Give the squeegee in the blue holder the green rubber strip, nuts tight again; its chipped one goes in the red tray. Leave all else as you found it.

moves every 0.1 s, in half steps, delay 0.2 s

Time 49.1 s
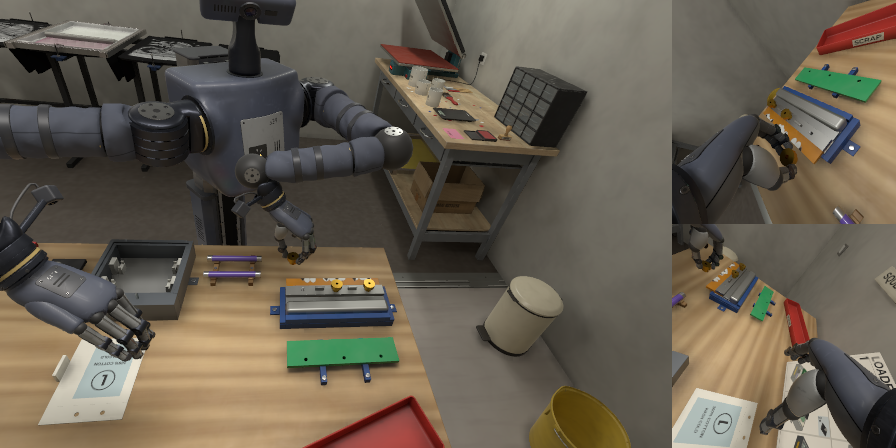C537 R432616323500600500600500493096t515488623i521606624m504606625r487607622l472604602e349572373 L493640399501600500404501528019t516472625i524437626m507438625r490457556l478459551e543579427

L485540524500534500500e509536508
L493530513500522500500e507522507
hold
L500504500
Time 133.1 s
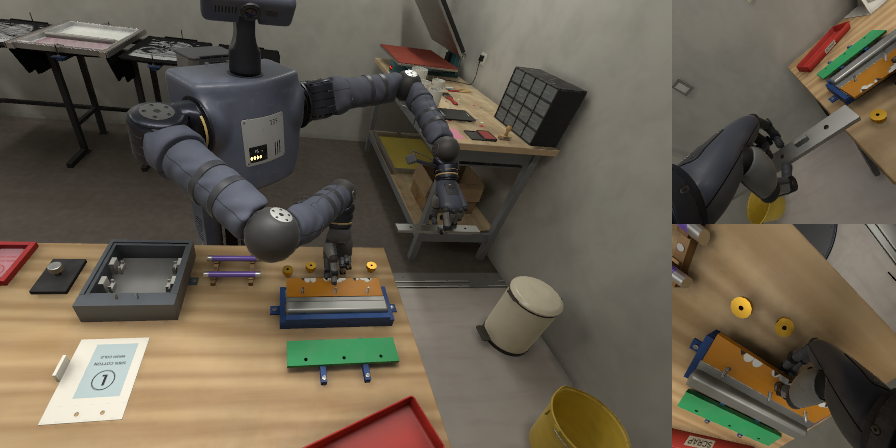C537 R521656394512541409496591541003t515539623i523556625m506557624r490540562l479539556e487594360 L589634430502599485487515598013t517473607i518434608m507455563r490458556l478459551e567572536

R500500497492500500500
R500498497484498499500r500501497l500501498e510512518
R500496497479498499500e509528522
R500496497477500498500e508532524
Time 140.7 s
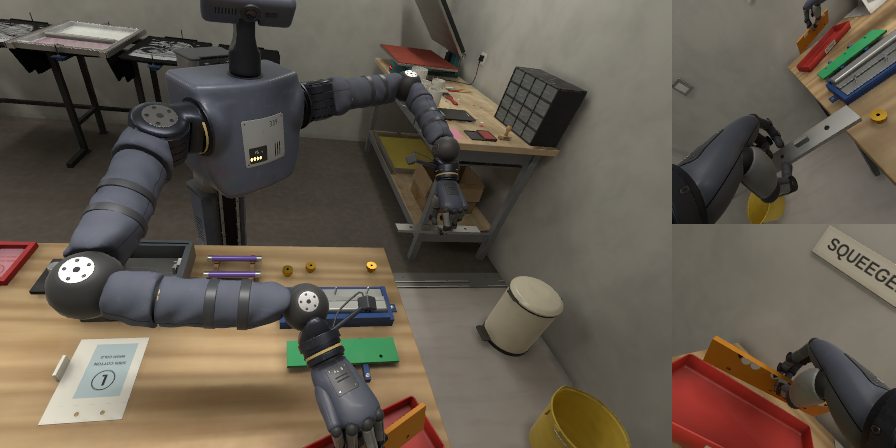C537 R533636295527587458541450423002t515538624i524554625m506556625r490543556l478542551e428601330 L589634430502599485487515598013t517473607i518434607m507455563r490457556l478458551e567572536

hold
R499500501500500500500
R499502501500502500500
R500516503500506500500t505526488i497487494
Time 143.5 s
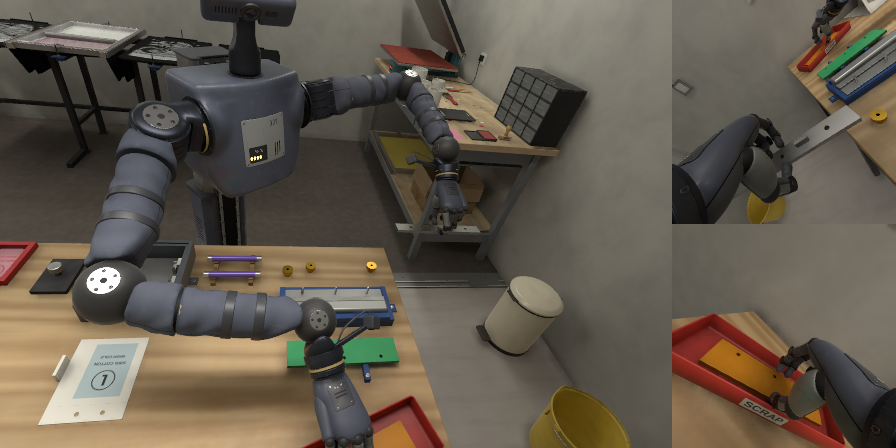C537 R530654302514595472542469415028t515524624i524567625m506567625r490541563l478540557e432605332 L589634430502599485487515598013t517473607i518434607m507455563r490457556l478458551e567572536

hold
R500496500r500499501
R500476500501502501500e503482494
R500452503504504501500t500496500i499504500m500504500
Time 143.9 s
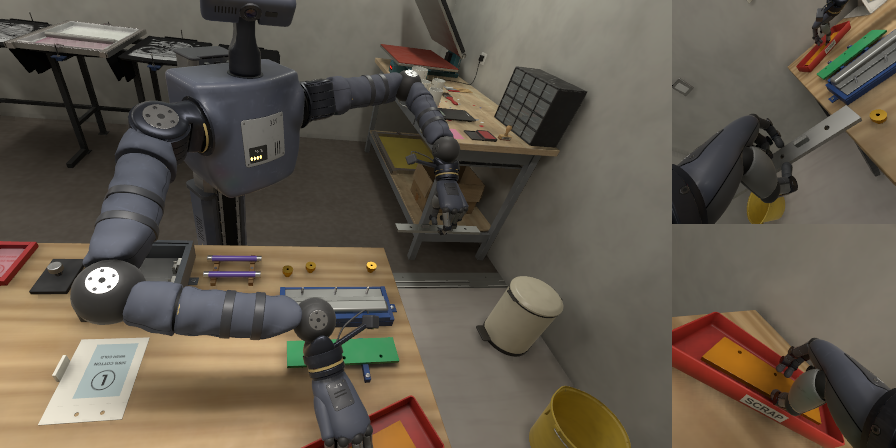C537 R530654302514595473542469415026t515526625i524567625m506567625r490541565l479539559e432605332 L589634430502599485487515598013t517473607i518434607m507455563r490457556l478458551e567572536

R501434523509510503500t500488500i499512500m500513500
R499432548511514505500t500481500i500519500m500520500
R497452579516516507500
R496480601516518507500e538496506
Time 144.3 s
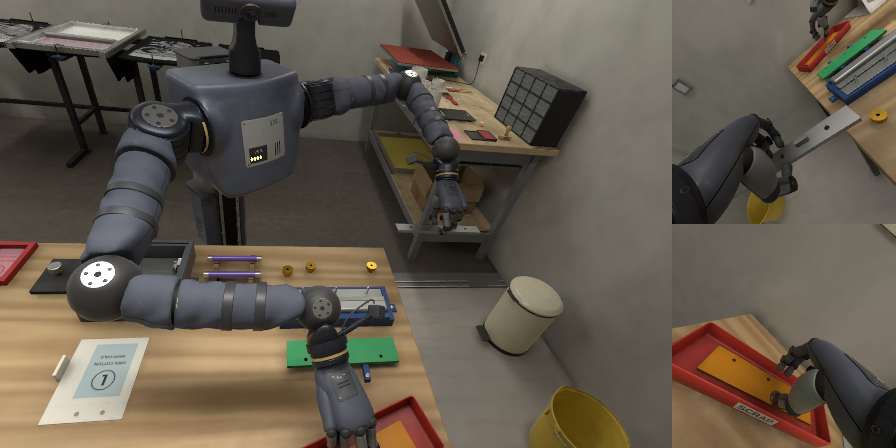C537 R530644305511596476538474411042t515519625i523575626m506575625r490540566l479539559e434600331 L589634430502599485487515598013t517473607i518434607m507455563r490457556l478458551e567572536

R496498612516518507500e547504511
R496502612516518507500e550510514
R495504611517518505500
R494506605517518505500
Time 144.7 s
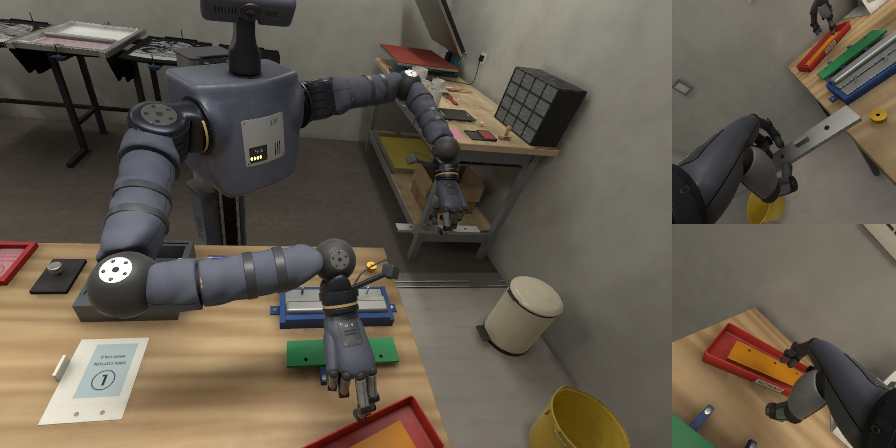C537 R529639323505599484529484406065t515507625i524587625m506587625r490540566l479539559e440600332 L589634430502599485487515598013t517473607i518434607m507455563r490457556l478458551e567571536

R495518586517516505500e543518521
R496534565516514504500e533504515
R497542535510510501500e514506508
R499540510e503512506
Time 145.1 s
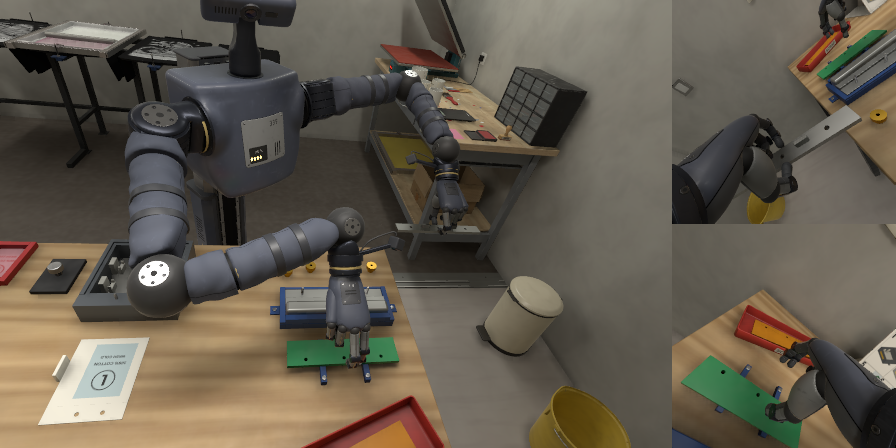C537 R527641345501600496518496402066t515506625i524587625m506588625r490540566l479539559e450604336 L589634430502599485487515598013t517473607i518434607m507455563r490457556l478458551e567572536

R500526500e500508503
R500510500
hold
hold
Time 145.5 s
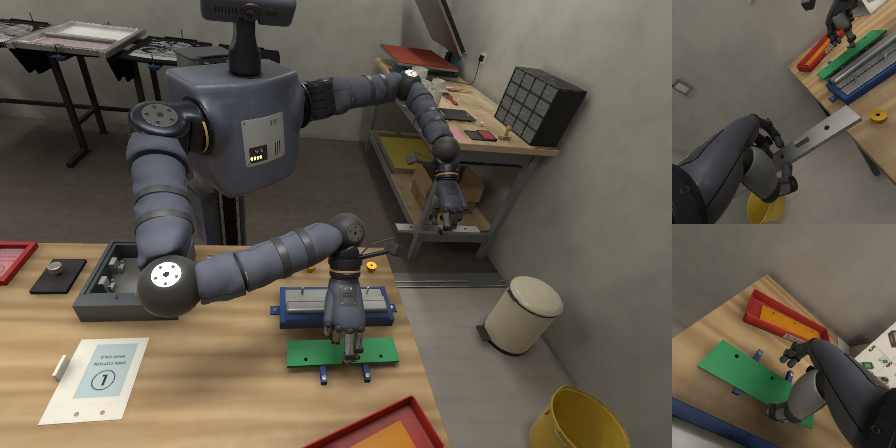C537 R527648349500600500513500401066t515506625i524587625m506588625r490540566l479539559e452605337 L589634430502599485487515598013t517473607i518434607m507455563r490457556l478458551e567572536

R500524500
R500546500
R499552501
R500542500t500504500i500496500m500496500
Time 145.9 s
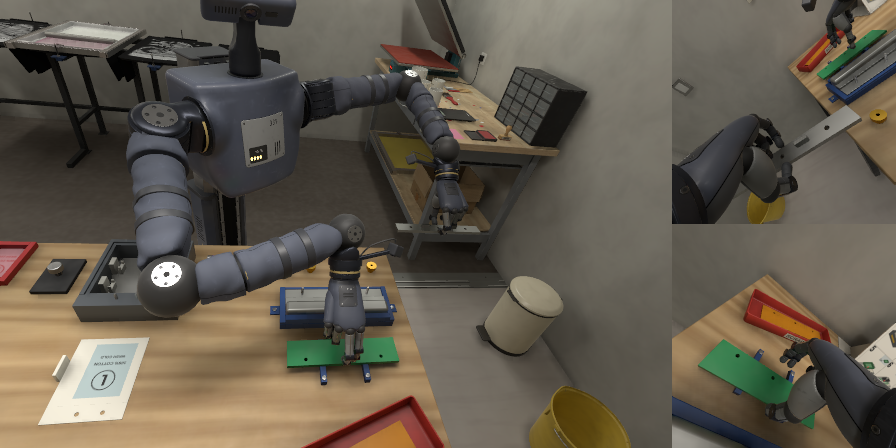C537 R527651349500600500513500401066t515506625i524587625m506588625r490540566l479539559e451607338 L589634430502599485487515598013t517473607i518434607m507455563r490457556l478458551e567572536

R500524500t500511500i500488500m500488500
R499508501500502500500t500511500i500488500m500488500
Rt500510500i500496500
Rt500504500i499500500m500500499
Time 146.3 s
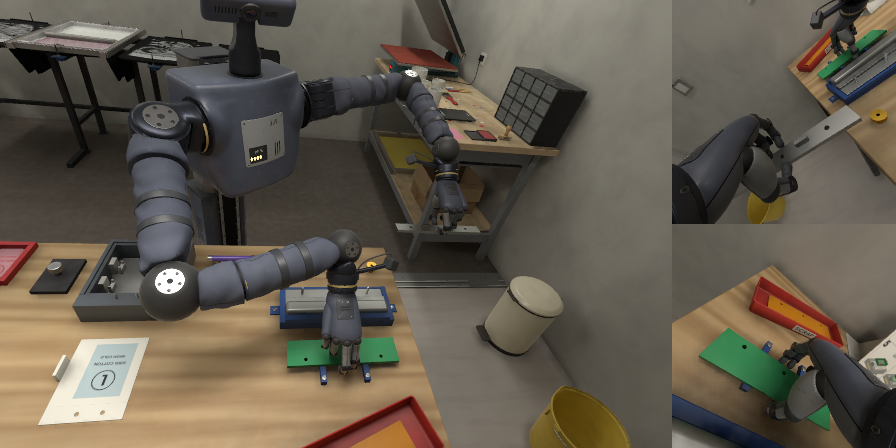C537 R527658350500600500513500401054t515512625i524580626m506581625r490540566l479539559e451610339 L589634430502599485487515598013t517473607i518434607m507455563r490457556l478458551e567572536

Rt501512499i499496500m500497499r500501498l500500498
Rt502519497i499491499m500493498r500500497
Rt501519496m500491498l501500497 Lt502488495i501511495
Rt501521496i499488498m500488498r500500497
R499502499i499487498r500500497l501501498
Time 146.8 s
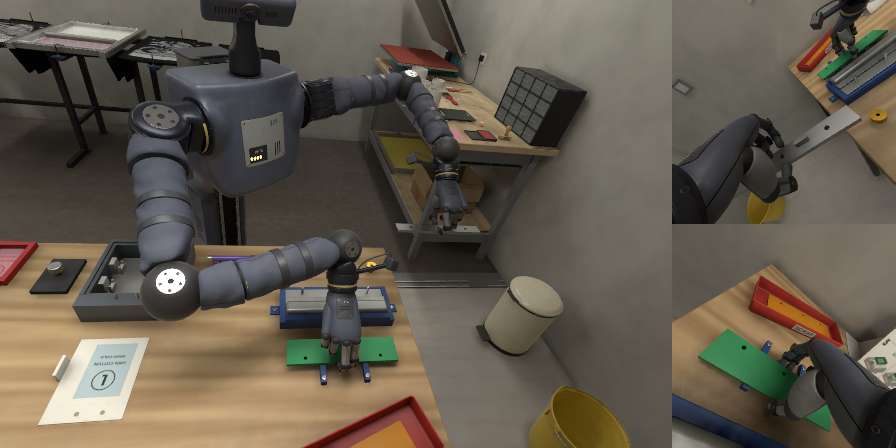C537 R527658350500600500512500401050t515514625i524580626m506580625r490540563l479539557e451610339 L589634430502599485487515598013t518473607i518434607m507455563r490457556l478458551e567572536

Rl500500498
Rr500500497l500500498
hold
Ri499489499r500501497l500501498
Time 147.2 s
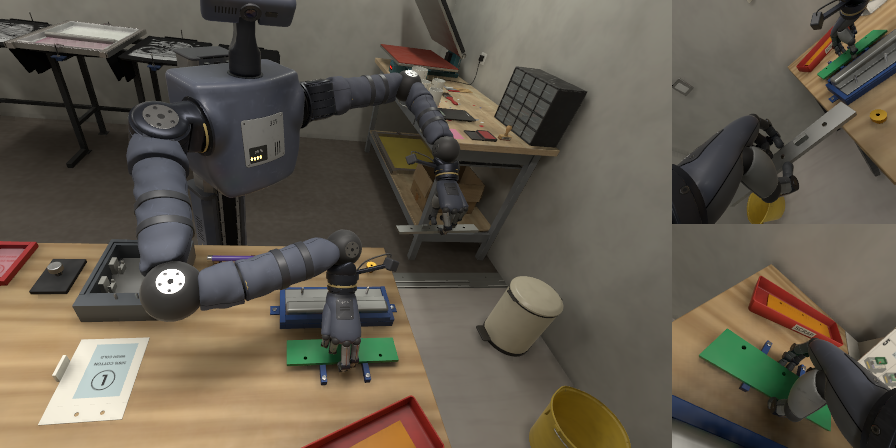C537 R527658350500600500512500401049t515515624i524578625m506578625r490540560l479540554e451610339 L589634430502599485487515598013t519473607i517435607m507455563r490457556l478458551e567572536

hold
R500494500
R500478500r500501499l500501498
R499460504
R498444514e513468493
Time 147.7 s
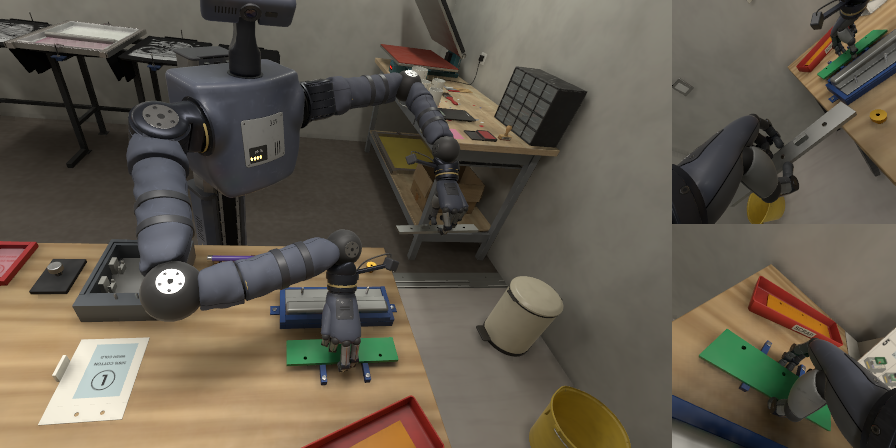C537 R527657350500600500512500401049t515515624i524578626m506579625r490541557l478541552e451609339 L589634430502599485487515598013t519473607i517435607m507455563r490457556l478458551e567572536

R494444538i499489498r500501499e524452492
R491462571e537446499 Lt499488495
R488484588e545452507
R488496585e548458513
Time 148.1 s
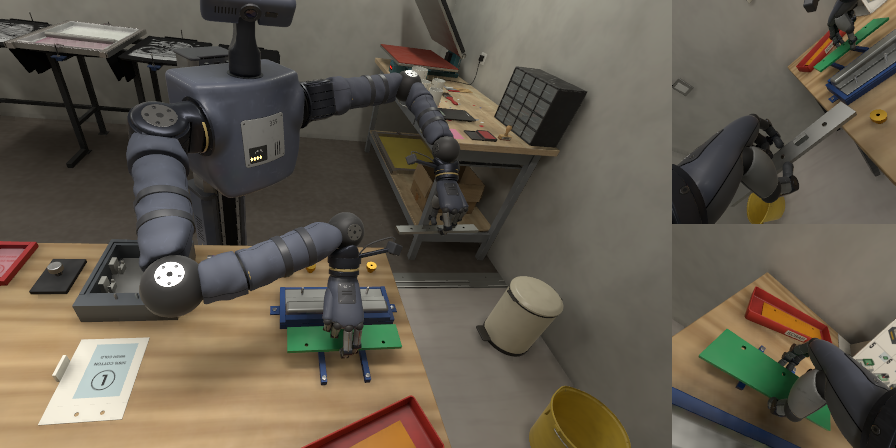C537 R526647355501600500512500401049t515515624i524578626m506579625r490542556l478542551e456601338 L589634430502599485487515598013t519473607i517435607m507455563r490457556l478458551e567572536

R489500572e543468516
R490500557e537472516
R491500544e530478515
R494502530e521480509
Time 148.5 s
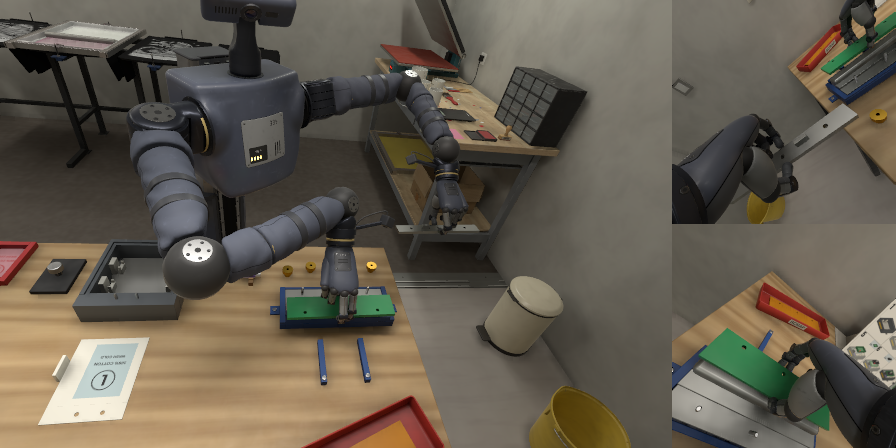C537 R524645372500600500512500401049t515515624i524578625m506578625r490542556l478542551e465594341 L589634430502599485487515598013t518473607i517435607m507455563r490457556l478458551e567571536

R496500518e514488508
Re504492501
hold
hold
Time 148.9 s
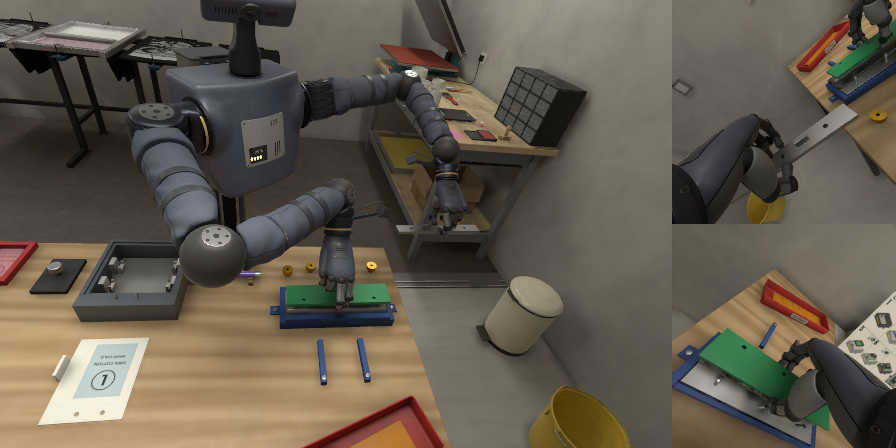C537 R523645378500600500512500401049t515515624i524578625m506578625r490542556l478542551e468591342 L589634430502599485487515598013t518473607i517434607m507455563r490457556l478458551e567572536

R499502521500500503500e517494511
R497504541e533480520
R497504552499498501500e542474529
R494506550500498503500e538474527
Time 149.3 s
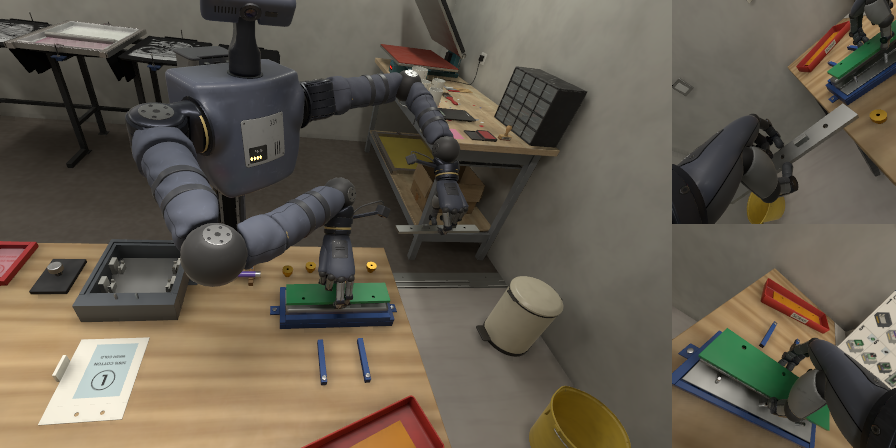C537 R523646380499600501512501401049t515515624i524578625m506578625r490542556l478542551e471589344 L589634430502599485487515598013t518473607i517434607m507455563r490457556l478458551e567572536

R495510537500500503500e529482522
R496514518e516492512
R499510507e509498508
Re503498503
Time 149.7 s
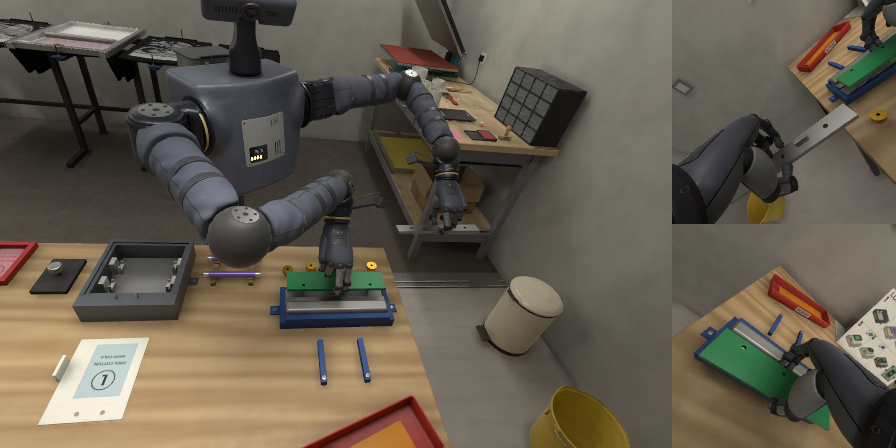C537 R522647389498600500513500401049t515515624i524578625m506578625r490542556l478542551e478585349 L589634430502599485487515598013t518473607i517434607m507455563r490457556l478458551e567571536

hold
hold
R499504499e501494501
R499506499e503488503
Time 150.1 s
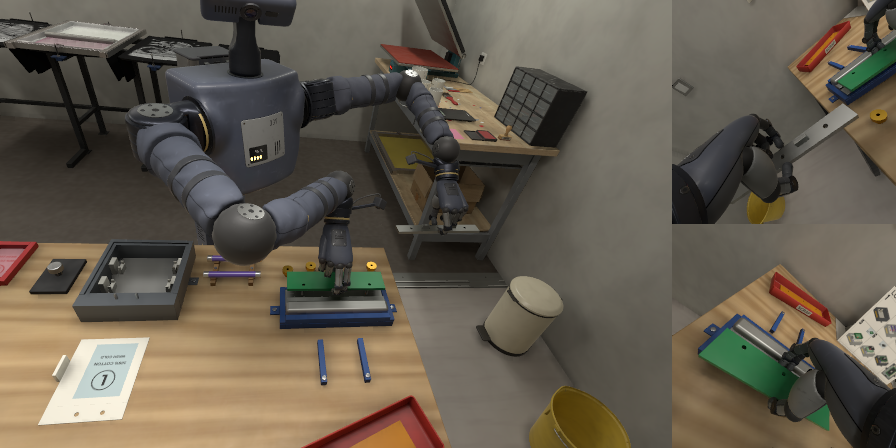C537 R522648390498600500513500401049t515515624i524578625m506578625r490542556l478542551e478585349 L589634430502599485487515598013t518473607i517434607m507455563r490457556l478458551e567571536

R499506499e503480500 Lt499488494
R500506500e503482500
R500506500500496500500
R500504500
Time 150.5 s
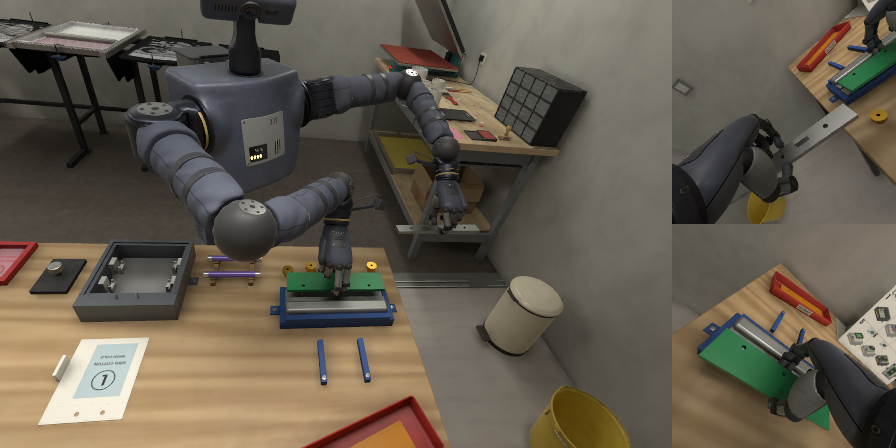C537 R522649389498600500513500401049t515515624i524578625m506578625r490542556l478542551e478582349 L589634430502599485487515598013t518473607i517434607m507455563r490457556l478458551e567571536

R499506499500502500500
R499504499500508500500
R500504500500504500500
R500506500500498500500
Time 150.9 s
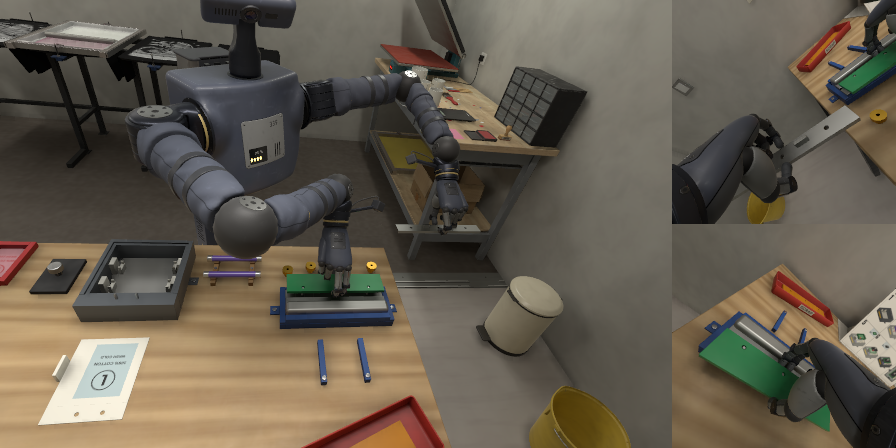C537 R522650389498600500513500401049t515515624i524578625m506578625r490542556l478542551e479582349 L589634430502599485487515598013t517473607i517434608m507455563r490457556l478458551e567572536

hold
hold
hold
R499504501
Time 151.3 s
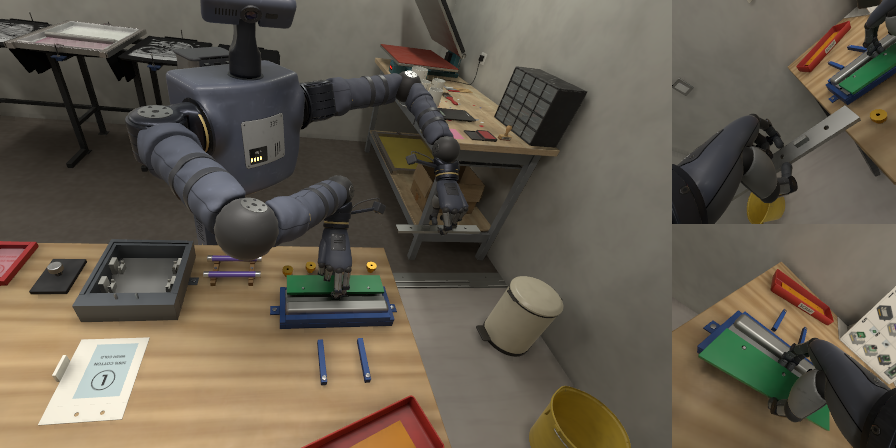C537 R522651389498600500513500401049t515514624i524578625m506578625r490542556l478542551e479583349 L589634430502599485487515598013t517473607i517434608m507455563r490457556l478458551e567572536

R499508501
R500512500
R500512500
hold
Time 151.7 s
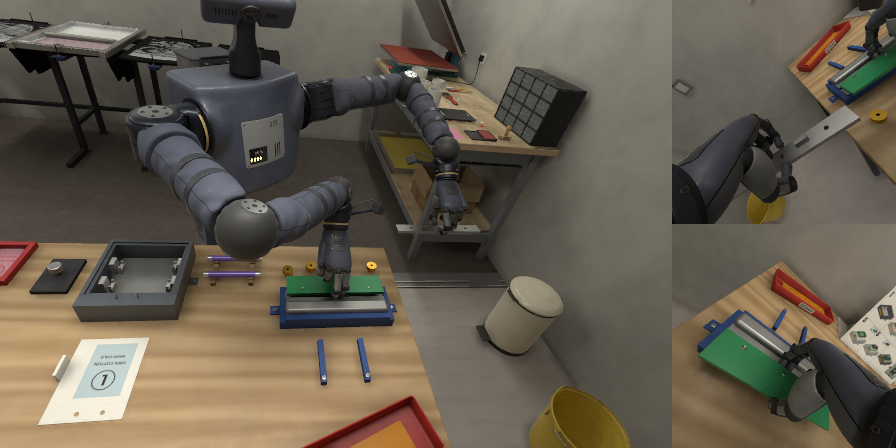C537 R522652389498600500513500401049t515514624i524578625m506578625r490542556l478542551e479583350 L589634430502599485487515598013t517473607i517434608m507455563r490457556l478458551e567572536

hold
hold
R501502499500500500500 B500500500
hold
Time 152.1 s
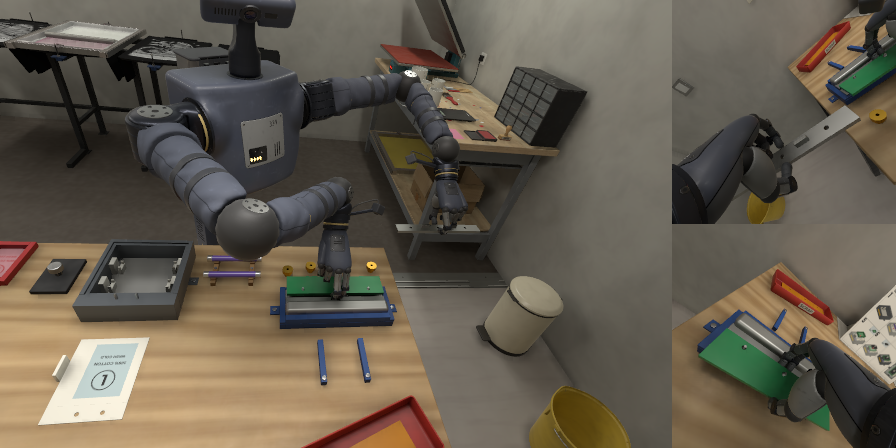C537 R522652389498600499513499401049t515514624i524578625m506578625r490542556l478542551e479583350 L589634430502599485487515598013t517473607i517434608m507455563r490457556l478458551e567572536

hold
Rt503520497r499501500
R500500500500500500500
hold
hold
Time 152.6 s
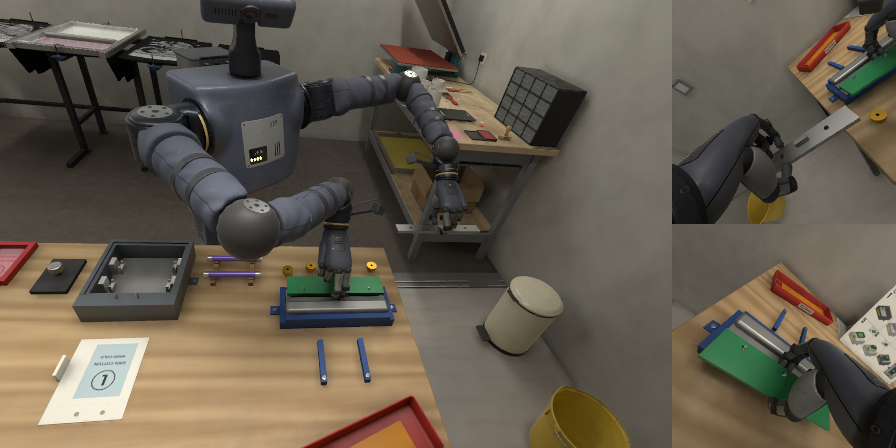C537 R522652389498600498513499401049t515514624i524578625m506578625r490543556l478542551e479583350 L589634430502599485487515598013t517473607i517434608m507455563r490457556l478458551e567572536

hold
hold
R499506499503500500500t501511499i500495500m499495499
R499510499t499500500i500499500m500499500
Rt500499500i500502500m500502500
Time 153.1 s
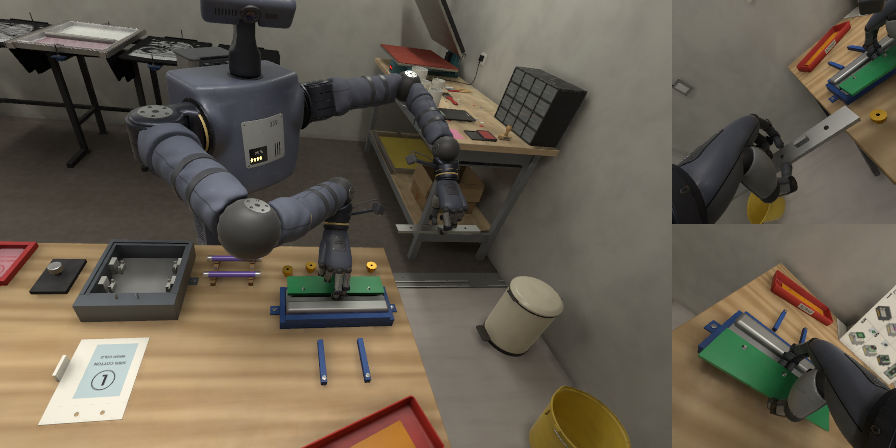C537 R522652389498600499513499401049t515514624i524578625m506578625r489543556l478542551e479583350 L589634430502599485487515598013t517473607i517434608m507455563r490457556l478458551e567572536

R497506500t500498500i500503500m500503500
R497484497t500498500i500504500m500504500e496480496 Le500502500
R496456493503498500500t500496500i500506500m500507500r500499502l500499501e493444493 Le500502500
R480436478503486500500t500497500r500500504l501498505
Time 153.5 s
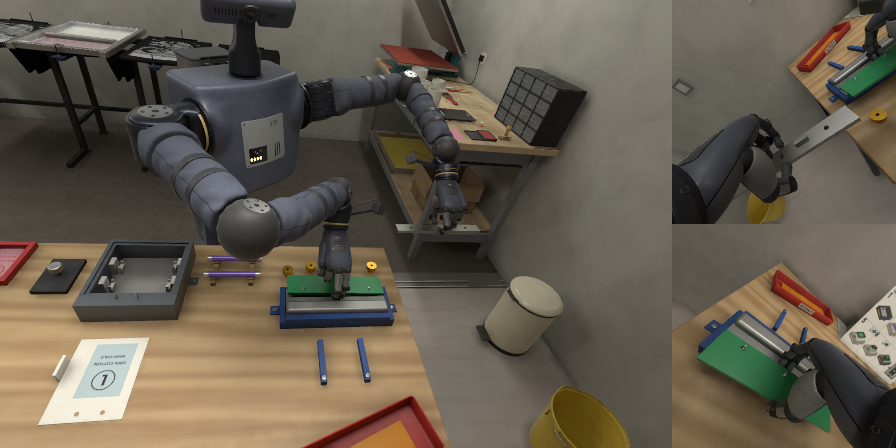C537 R522652390498600499513499401055t515510625i524580626m506580625r489543556l478542551e479584350 L589634430502599485487515598013t517473607i517434608m507455563r490457556l478458551e567572536

R461432457501474501500r500499504l500499504 L496498499
R442444434500470500500l501498504 L486500492
R433460420501468499500t500501500r501497504l501499504 L474502481
R428470413501466499500r500498505l501500504 L457506467
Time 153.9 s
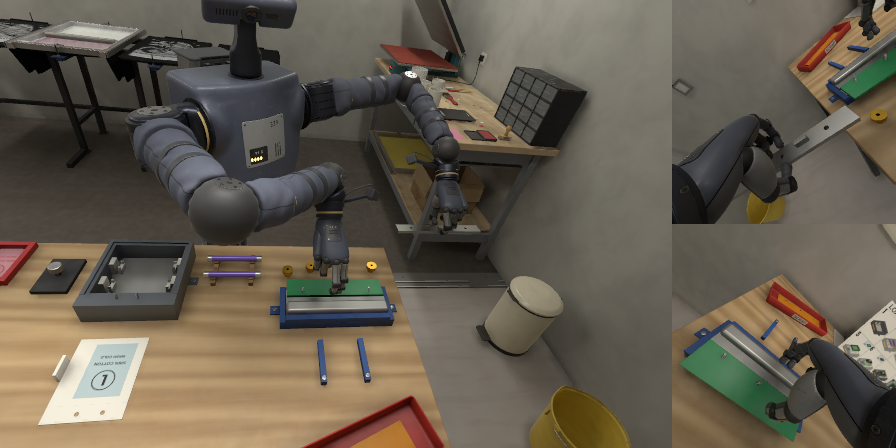C537 R515638381498600499528500404063t515507625i524586625m507586625r490542560l478540555e466570341 L588634430502599485487516598013t517473607i517434608m507455563r490457556l478458551e568572536

R428474413500466500500 L441508458e516500468
R425476416500466500500r500500502l500500502 L426510450
R424476417500466500500r500500501 L419512446
R420476419500466500500 L413512440
